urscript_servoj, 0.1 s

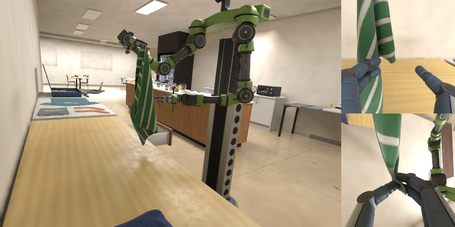R joints 4 45 83 75 -91 -152, 629 -40 1456, -46 84 -29, -88 -48 0, 0, tips 0 -2 141, 12 4 144, -12 5 145. L joints -43 -15 102 96 -8 -6, 493 -81 1138, 98 -19 -4, -19 -98 -2, 67, tips 0 43 145, 12 -41 146, -12 -41 146. Torso joints 835. Base. Camera 1131 1012 1309, -56 -81 -21, -83 55 7
servoj([0.0693, 0.7938, 1.4436, 1.3008, -1.5909, -2.6585]) # right
rq_move(255) # right
set_thumb([0.000, -0.002, 0.141]) # right
set_index([0.012, 0.004, 0.144]) # right
set_middle([-0.012, 0.005, 0.145]) # right
servoj([-0.7454, -0.2607, 1.7746, 1.6798, -0.1473, -0.1132]) # left
rq_move(120) # left
set_thumb([0.000, 0.043, 0.145]) # left
set_index([0.012, -0.041, 0.146]) # left
set_middle([-0.012, -0.041, 0.146]) # left
set_torso([0.835])
set_base([0.000, 0.000, 0.0000])

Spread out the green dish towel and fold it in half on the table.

set_thumb([0.000, 0.015, 0.130]) # right
set_index([0.012, -0.011, 0.136]) # right
set_middle([-0.012, -0.011, 0.136]) # right
servoj([-0.7456, -0.2309, 1.7686, 1.2651, -0.1839, 0.2829]) # left
rq_move(131) # left
set_thumb([0.000, 0.040, 0.145]) # left
set_index([0.012, -0.040, 0.146]) # left
set_middle([-0.012, -0.040, 0.146]) # left
set_base([0.000, 0.000, 0.0001])
